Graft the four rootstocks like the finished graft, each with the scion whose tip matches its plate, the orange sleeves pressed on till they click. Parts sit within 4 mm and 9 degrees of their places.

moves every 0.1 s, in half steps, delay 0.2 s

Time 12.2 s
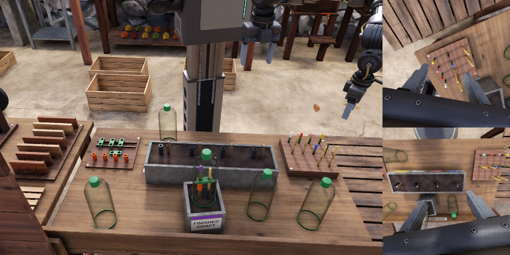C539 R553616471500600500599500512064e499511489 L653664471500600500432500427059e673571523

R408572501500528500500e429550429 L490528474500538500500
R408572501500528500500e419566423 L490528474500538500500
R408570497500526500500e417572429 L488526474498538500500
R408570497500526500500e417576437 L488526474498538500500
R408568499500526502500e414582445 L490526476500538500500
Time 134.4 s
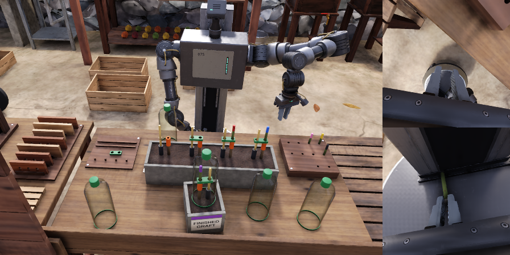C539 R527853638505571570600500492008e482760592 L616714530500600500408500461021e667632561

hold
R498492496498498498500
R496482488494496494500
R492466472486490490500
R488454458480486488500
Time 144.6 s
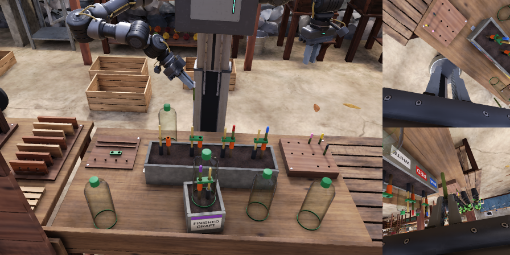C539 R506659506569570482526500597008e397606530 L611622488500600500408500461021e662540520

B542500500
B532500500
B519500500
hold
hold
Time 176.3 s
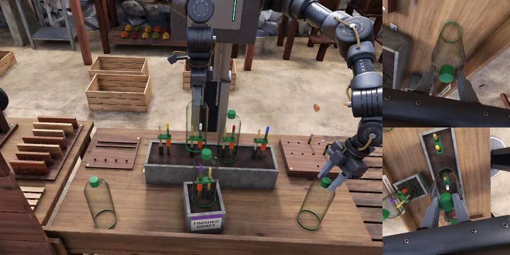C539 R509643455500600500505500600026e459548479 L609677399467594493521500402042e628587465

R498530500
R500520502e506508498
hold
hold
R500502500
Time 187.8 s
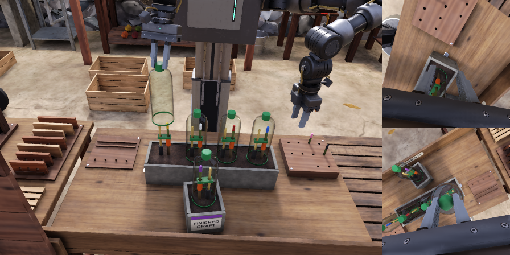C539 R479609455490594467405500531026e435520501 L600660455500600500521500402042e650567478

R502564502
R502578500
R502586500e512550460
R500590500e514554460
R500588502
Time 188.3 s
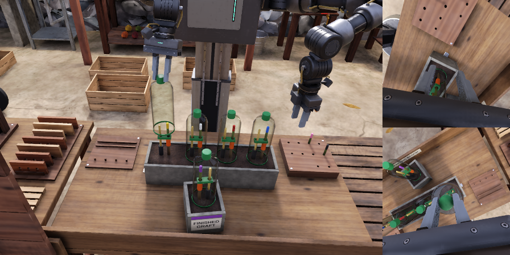C539 R479624455490594467405500531026e436530493 L600660455500600500521500402042e650567478

R500582502
R500574502
R500560500
R500544500
R500530500
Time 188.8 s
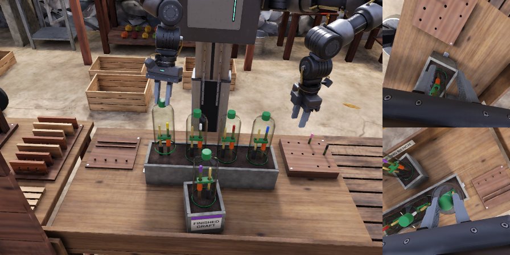C539 R479646455490594467405500531026e439545484 L600660455500600500521500402042e650567478

R500520502
R500510502
hold
hold
hold
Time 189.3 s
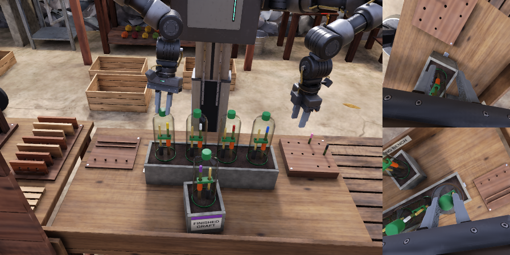C539 R479652455490594467405500531026e439549482 L600660455500600500521500402042e650567478

R500498498
R498496496
R496494492
R496496490
R496496490
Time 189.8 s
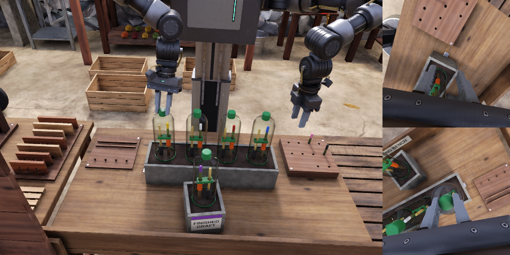C539 R479652454490594468405500531026e438549482 L600660455500600500521500402042e650567478

R496498490e502494502
R494498488
R494500488
R494500488
R494498490
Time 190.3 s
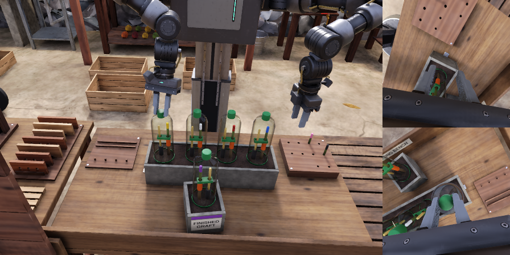C539 R478651451490594468405501531026e438548483 L600660455500600500521500402042e650567478

R494498488
R494500486
R492500486
R492500488
R494502490
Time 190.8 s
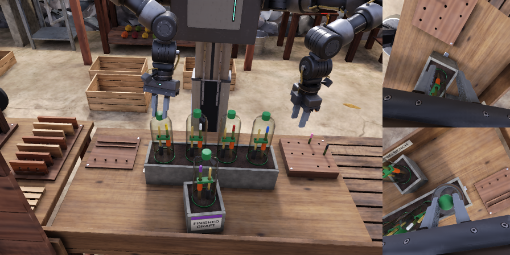C539 R477652449491594468405501531026e436549483 L600660455500600500521500402042e650567478

R496504492
R496506494
hold
hold
R496502494
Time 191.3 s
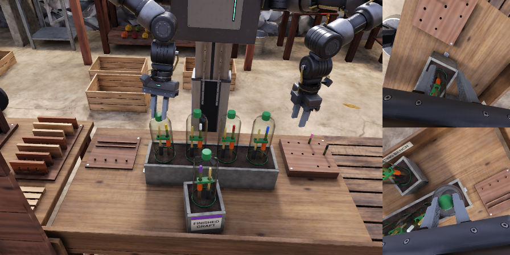C539 R477651448491594468405501531026e436550483 L600660455500600500521500402042e650567478

R494498494
R492498492
R492498492
R492500494
R494502496
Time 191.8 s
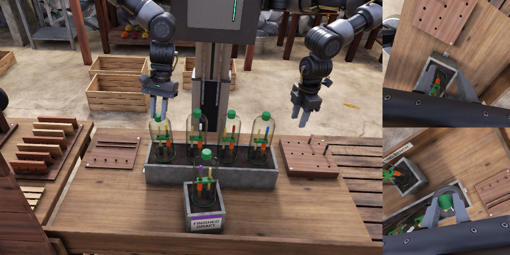C539 R476651446491594468405501531026e435550483 L600660455500600500521500402042e650567478

hold
hold
R496502496500500504530
hold
hold
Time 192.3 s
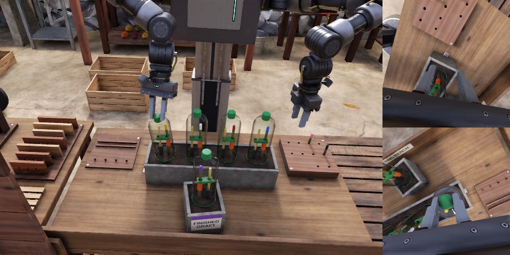C539 R476651446491594468405501531026e435550483 L600660455500600500521500402042e650567478

R496502500498500502500
hold
hold
R502498502
R502488500
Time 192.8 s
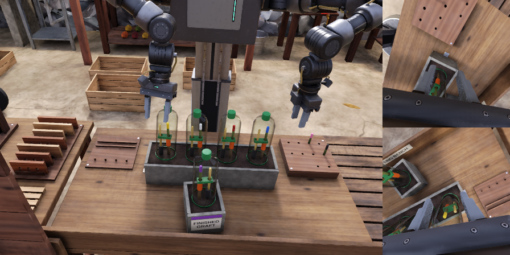C539 R475652446490594468405500531056e436550483 L600660455500600500521500402042e650567478

R500476500
R498458500
R494448500
R486458502504500498500
R472478500508500498500
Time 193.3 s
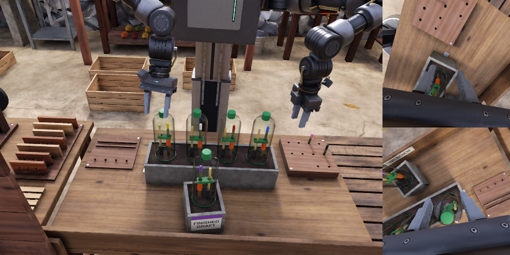C539 R475644445490594468405500531056e435544486 L600660455500600500521500402042e650567478

R448504496512500496500e458502518
R428524493516500494500
R412540493520500492500
R404548493522500492500e430558515
R406552495522500492500e438562513
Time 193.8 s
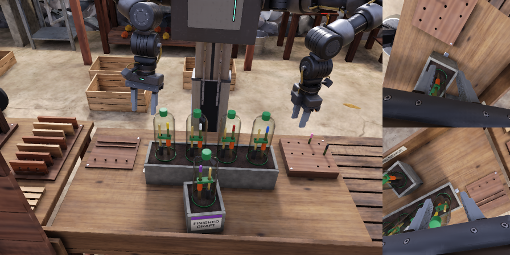C539 R461645444493598480405500531056e422547490 L600660455500600500521500402042e650567478

R414550495522500492500
R430542495518500494500e472546504
R448536496514500496500e480548500
R470528498508500498500e490534498
R486522500504500498500e500516496
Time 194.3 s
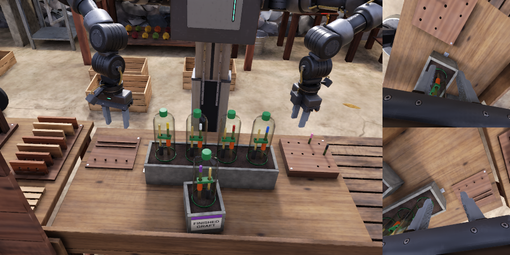C539 R440658443500600497405500531056e411561492 L600660455500600500521500402042e650567478

Re502504498
hold
R502500502500500500500
hold
R500500500
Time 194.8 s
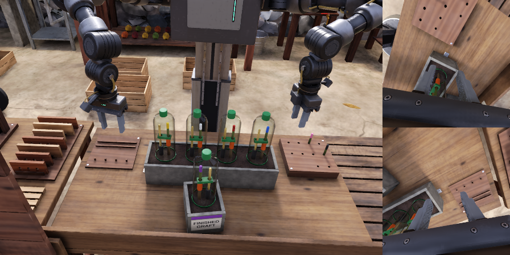C539 R438661443501600500405501531056e411563491 L600660455500600500521500402042e650567478

R504496500500500500488 L502502504
R514490504 L508506512500502500500
R530482510 L520514526500508500500
R550470514 L534520544500512500500
R568458519 L545526560500516500500
R582450523 L555528572500518500500e556518548
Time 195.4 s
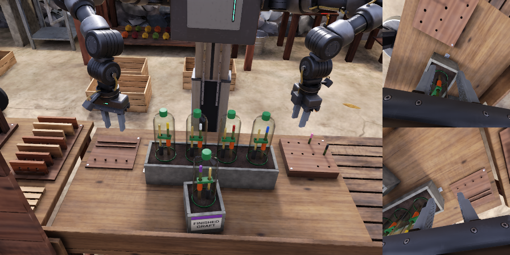C539 R442658444501600500405501531044e413561491 L602662458500600500517500401042e654569481

R590448527 L561530581500520500500e561516559
R592448527 L561526583500522500500
R588454527 L559526583500522500500
R580462525 L555524576500520500500
R568474521 L547522564500516500500
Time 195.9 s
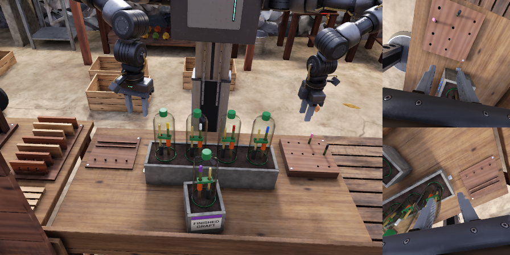C539 R464645450500600499405501531044e422552488 L617670478500600500499500400042e670575497

R554486514 L538524550500512500500
R536500510 L524522532502510500500
R518510504 L510518516502506498500
R508512500 L502512504500504498500
L498506500
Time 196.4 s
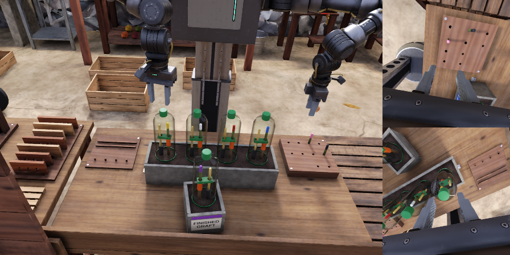C539 R479641455500600499405500531044e430551485 L627676492500600501487500401042e678580510

L500502500
hold
hold
R502512502
R502526502
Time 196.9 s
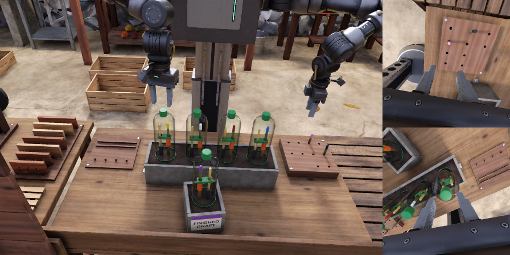C539 R480642455501600500405501531044e430551485 L627677492500600500486500401042e678580510

R502538502502500502500e510518490
R502544502e510522490
R502538502e504522492
R502526502
R500510500
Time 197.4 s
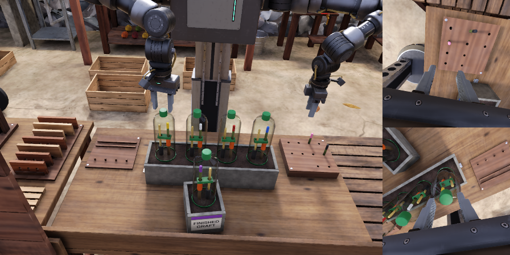C539 R480650455500600500405500531044e432557482 L627677492500600500486500401042e678581510

hold
hold
R498500500500500500475
hold
hold
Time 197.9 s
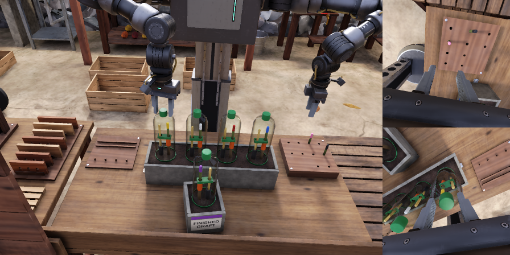C539 R480653455500600500405500531044e432557482 L627677492500600500486500401042e678580510

R500500502
hold
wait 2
R500498502500500500490
R498498504
R496500504
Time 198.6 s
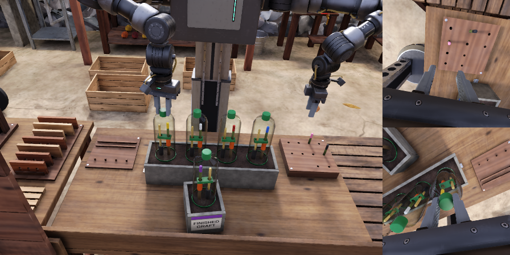C539 R480653456500600500405500531026e432557482 L627677492500600500486500401042e678580510

R496502504
hold
hold
hold
R500502502500500500530
